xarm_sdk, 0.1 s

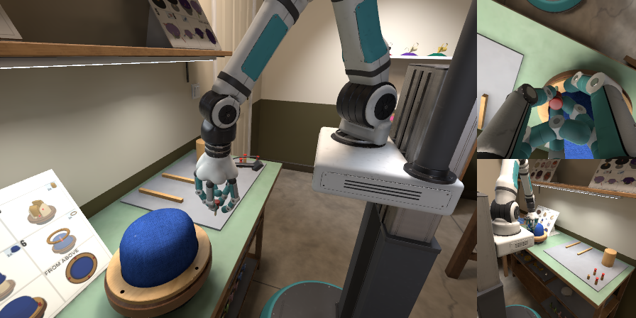R 395 262 991, 9 -6 -99, 51 86 -1, 8, tips 0 -14 148, 28 -9 146, 8 8 147, -6 8 146, 20 7 93. Base. Camera 167 740 1349, 30 -86 -40, -94 -34 2
arm.set_servo_cartesian([394.8, 262.5, 990.7, -179.7, 5.9, 149.6])
arm.set_gripper_position(42)
arm.move_thumb(0.0, -14.5, 148.2)
arm.move_index(27.5, -8.8, 146.4)
arm.move_middle(7.6, 8.2, 146.7)
arm.move_ring(-5.5, 8.3, 146.5)
arm.move_little(19.9, 6.6, 93.4)
base.move(0.0, 0.0, 0.0)

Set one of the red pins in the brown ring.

arm.set_servo_cartesian([389.8, 306.4, 995.8, -180.6, 6.9, 164.0])
arm.set_gripper_position(0)
arm.move_thumb(0.0, -2.1, 141.4)
arm.move_index(27.6, -8.9, 146.4)
arm.move_middle(-0.6, -0.3, 140.2)
arm.move_ring(2.0, 0.7, 140.6)
arm.move_little(20.0, 6.7, 93.1)
base.move(-0.1, 0.1, 0.0)
